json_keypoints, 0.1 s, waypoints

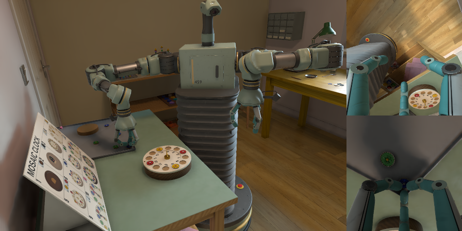R 399 -333 820, 0 0 -100, -60 80 0, 12, tips 0 -14 132, 12 7 132, -12 7 132. L 410 188 947, 0 0 -100, 90 44 0, 80, tips 0 48 147, 42 -24 147, -41 -24 146. Base. Camera 1308 112 1368, -89 -22 -39, -21 97 -6
{"right": {"points": [398.6, -332.6, 939.8, 408.2, -345.3, 819.8, 389.2, -319.8, 819.8], "thumb": [0.0, -13.6, 132.3], "index": [12.3, 6.9, 132.2], "middle": [-12.3, 7.0, 132.3]}, "left": {"points": [410.2, 188.3, 1067.4, 454.6, 209.9, 947.2, 365.2, 165.9, 947.5], "thumb": [0.0, 48.1, 146.7], "index": [41.6, -23.8, 146.6], "middle": [-41.1, -23.6, 146.4]}, "base": [0.0, 0.0, 0.000]}

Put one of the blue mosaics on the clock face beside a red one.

{"right": {"points": [398.6, -333.2, 936.7, 404.8, -342.5, 816.6, 390.9, -323.7, 816.7], "thumb": [0.0, -12.6, 131.3], "index": [9.3, 5.9, 130.2], "middle": [-9.3, 6.0, 130.3]}, "left": {"points": [409.5, 189.5, 1067.4, 454.6, 209.9, 947.2, 365.0, 165.9, 947.6], "thumb": [0.0, 48.4, 146.3], "index": [41.3, -23.6, 146.9], "middle": [-40.7, -23.0, 146.4]}, "base": [0.0, 0.1, 0.001]}
